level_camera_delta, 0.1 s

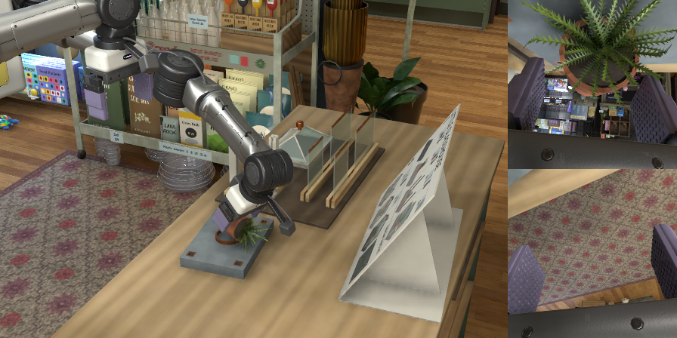R -233 451 1095, 0 100 0, -61 0 -79, 94. L -42 757 1212, -38 83 41, -74 -1 -67, 76. Base. Camera 840, 0 47 88, 100 1 0

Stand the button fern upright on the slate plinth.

R500500500 L501510500500500499465 B500500500
